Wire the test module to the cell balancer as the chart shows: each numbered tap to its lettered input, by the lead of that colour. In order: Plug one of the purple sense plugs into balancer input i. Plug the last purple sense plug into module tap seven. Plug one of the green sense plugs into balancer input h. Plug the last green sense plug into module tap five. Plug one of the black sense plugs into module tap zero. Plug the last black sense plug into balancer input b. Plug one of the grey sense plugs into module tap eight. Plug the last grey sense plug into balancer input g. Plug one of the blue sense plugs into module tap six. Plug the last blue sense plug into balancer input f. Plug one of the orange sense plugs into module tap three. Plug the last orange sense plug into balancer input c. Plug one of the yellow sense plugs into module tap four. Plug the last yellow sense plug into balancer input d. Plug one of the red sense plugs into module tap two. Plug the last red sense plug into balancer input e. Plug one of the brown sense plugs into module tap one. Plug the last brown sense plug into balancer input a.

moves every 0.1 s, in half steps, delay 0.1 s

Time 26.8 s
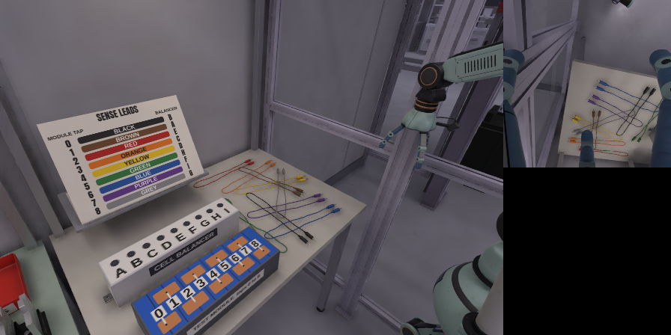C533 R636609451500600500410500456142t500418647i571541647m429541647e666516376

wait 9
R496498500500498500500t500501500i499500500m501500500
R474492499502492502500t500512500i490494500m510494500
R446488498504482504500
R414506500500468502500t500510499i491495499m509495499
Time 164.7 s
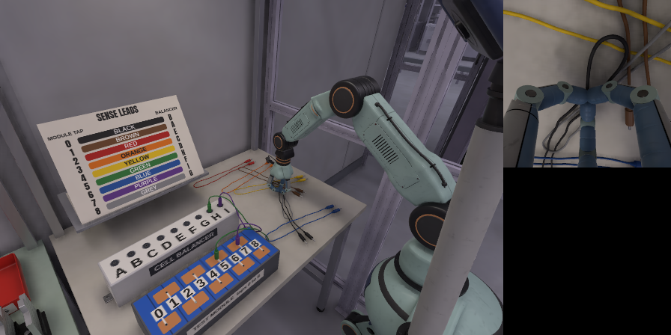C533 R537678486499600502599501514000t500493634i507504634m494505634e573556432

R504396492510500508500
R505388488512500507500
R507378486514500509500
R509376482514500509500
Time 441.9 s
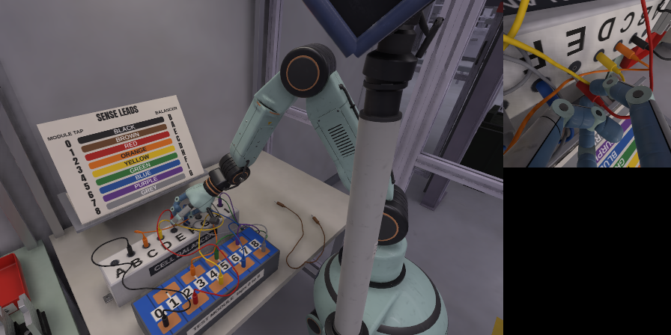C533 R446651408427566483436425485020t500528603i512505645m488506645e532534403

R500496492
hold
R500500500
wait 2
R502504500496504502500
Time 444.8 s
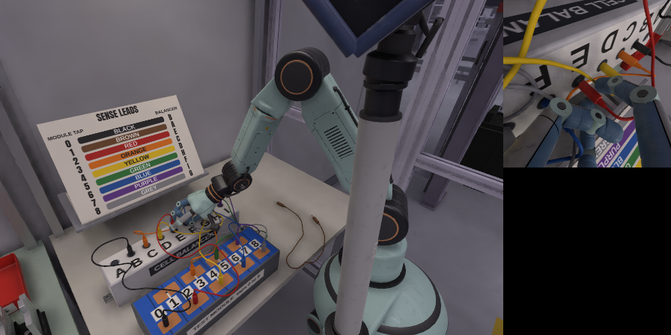C533 R446654407425564482437423489028t500528602i516509647m483510647e530537404

R498484500
R498480500
R498482500
R498490500
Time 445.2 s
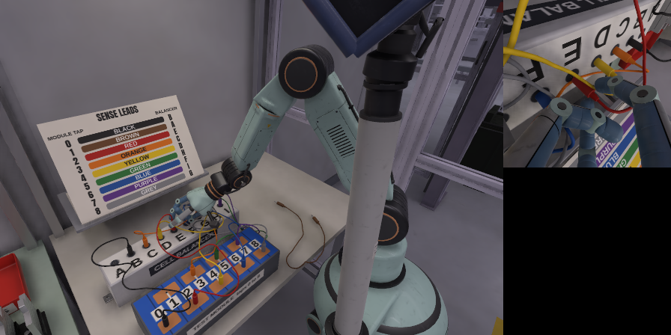C533 R446651407425564482437423489028t500528603i516509647m483510647e531535403

hold
hold
hold
hold
Ri487493495m512493496
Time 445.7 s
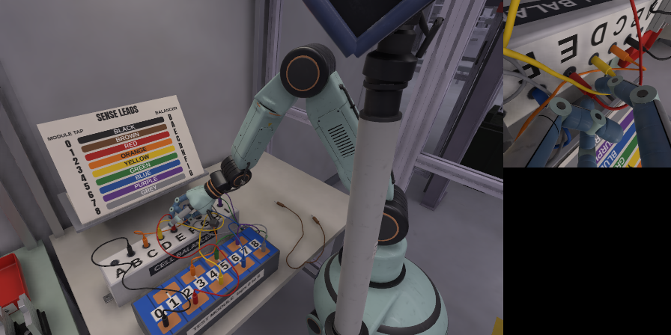C533 R446650407425564482437423489028t500528602i516509647m483510647e532534403

Ri485492492m515491492
Ri485492492m515492492
Ri486492491m515492491
Ri485494490m515494490
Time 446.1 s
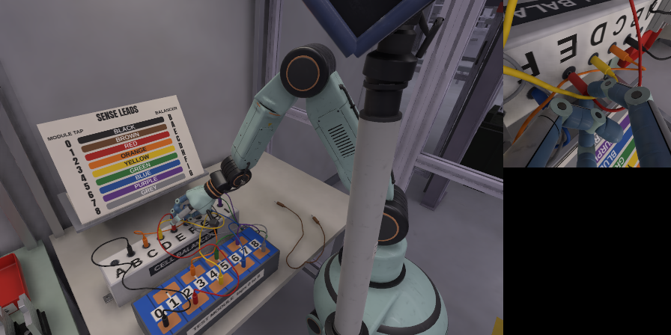C533 R446650407425564482437423489016t500528603i509504643m491504644e532534403

Ri485495490m515495490
Rt500500498i485496491m515496491
Rt500500497i485497491
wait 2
R500506500
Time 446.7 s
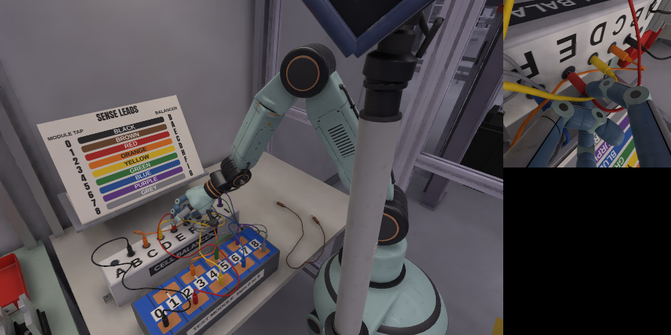C533 R446650407425564482437423489015t500528600i509502642m491503643e532534403

R498514500
R500522500
R500526500
R500524500
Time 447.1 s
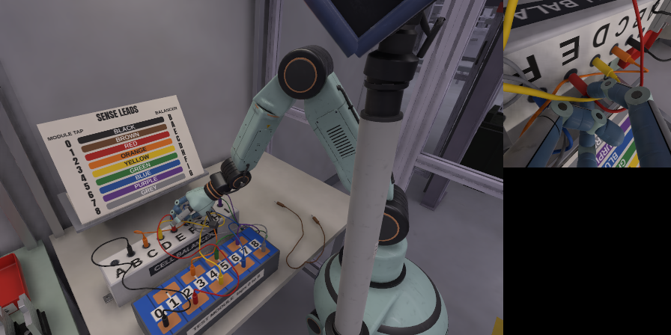C533 R445652407425563482437423489016t500528600i509504642m492505643e531535403

Rt500500502m514492491
R498506500t500499500
R498496500m514491491
R498496500t500500499
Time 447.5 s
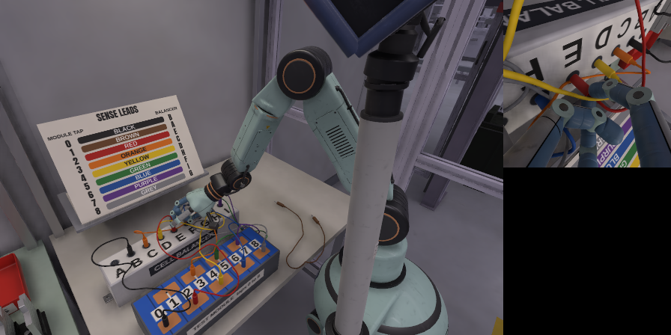C533 R445652407425564482437423489016t500527600i509505642m492506643e530536404

R500498500i485497492m515495492
Rm515497492
hold
Rt500500502i504503500m498502499
Ri507504499m493504499
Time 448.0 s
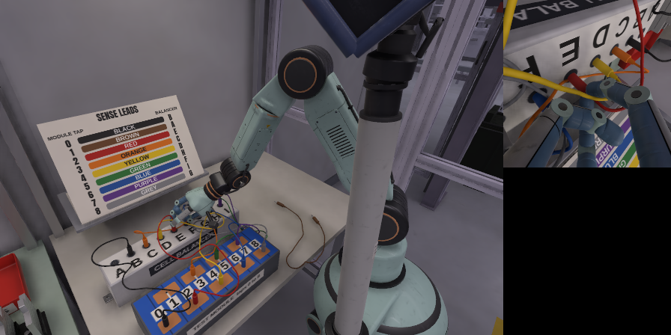C533 R445652407425564482437423489015t500528600i509503642m491504643e531535403

Rt500501502i507504499m493503499
Ri507504499m492503499
Rt500500498i506504503m494503502
Ri501502504m498502504
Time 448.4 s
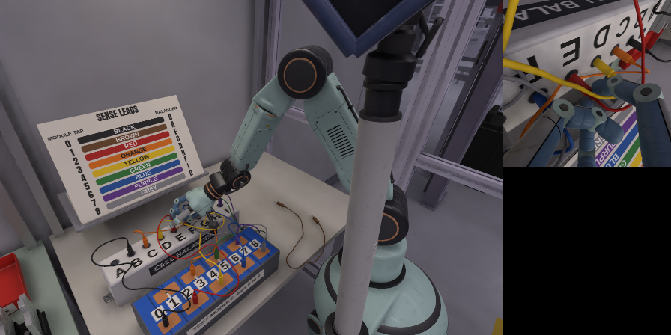C533 R445652407425564482437423489026t500528602i516507641m485508642e531535403

Ri498501503m501500503
Ri498500503m502500503
hold
Rt500500501
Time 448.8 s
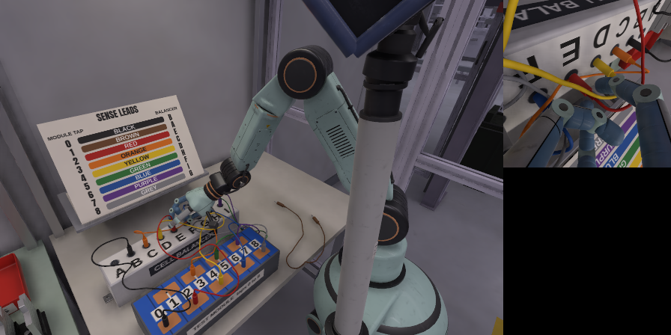C533 R445652407425564482437423489029t500528600i517509646m483509646e531535403

hold
Rt500500502
Rt500500502
hold
R502500500
R504500502
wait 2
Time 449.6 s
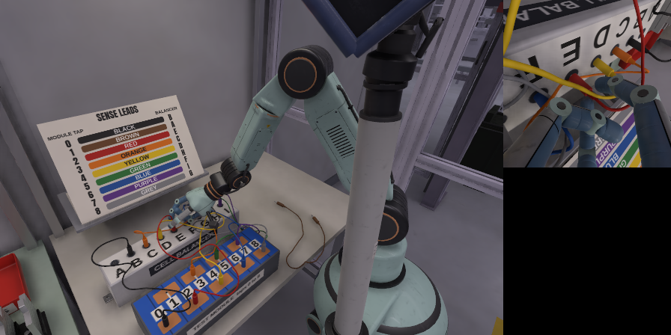C533 R446652407425564482437423489028t500528602i517509646m483509647e531535403

hold
Ri487493495m512493495
Ri485492492m515492492
Ri485492492m515492492
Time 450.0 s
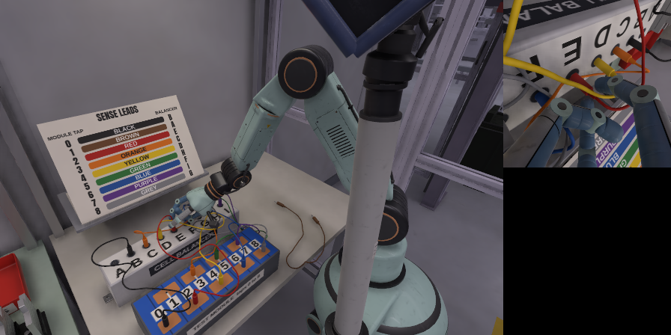C533 R446652407425564482437423489025t500528602i515508646m485508646e531535403

Ri486493490m514492490
Ri485494490m514493490
Ri485496491m514494491
R502502500t500500498m514496492
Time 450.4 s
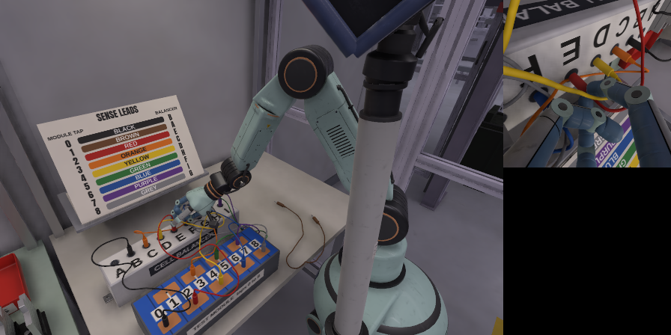C533 R446651407425564482437423489015t500528603i509503642m491503642e531535403

Rt500500497
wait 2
R500508500
R498514500
R500518500
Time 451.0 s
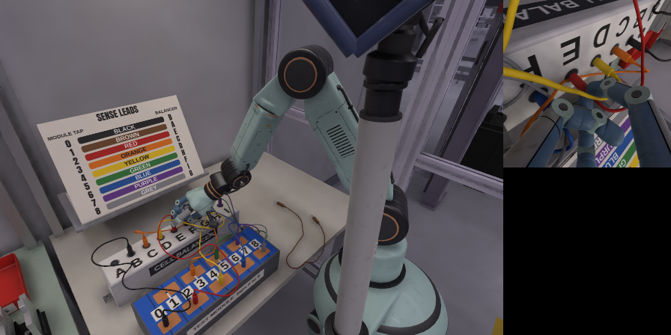C533 R446652407425564482437423489015t500528599i509503642m492503642e531535403

R500522500t500500502
R500524498t500500503i485493491m513493492
R498520498t500500502i485493491
R498506498t500500499m513491492
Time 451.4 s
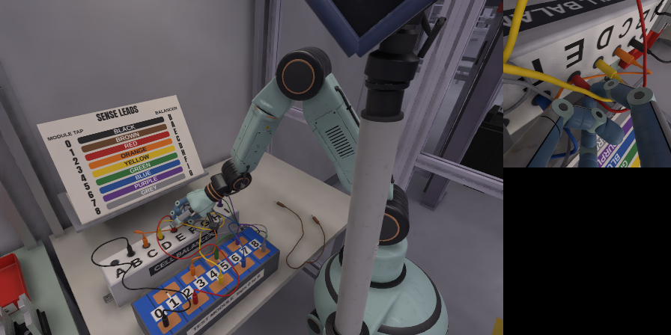C533 R446653407424563483438422489018t500528601i510508643m492508643e530536404

R496494500t500500498
R496494500
hold
hold
